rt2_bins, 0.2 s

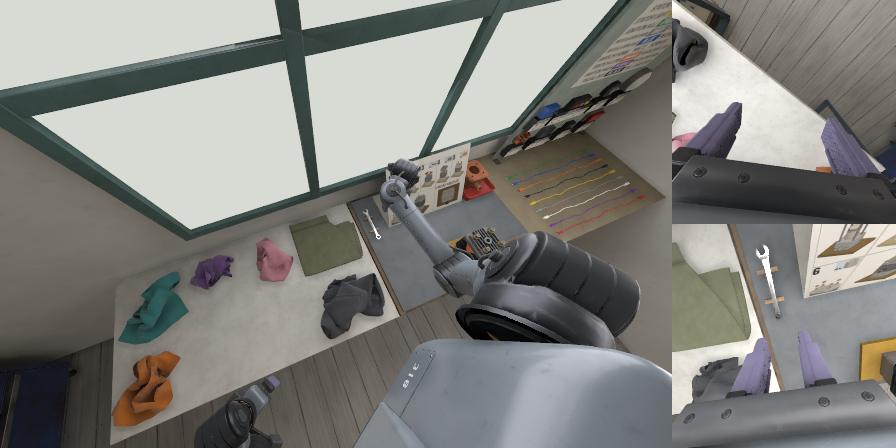R 324 -524 254, 0 0 -100, -51 -86 0, 34. L 250 200 288, 0 0 -100, 0 100 0, 94. Base. Head -50 64. Camera 200 -48 1010, 28 -34 -90, -77 -64 0

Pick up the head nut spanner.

0 135 127 101 128 128 128 162 128 128 128 128 128 128 0 128 128 128 128 128
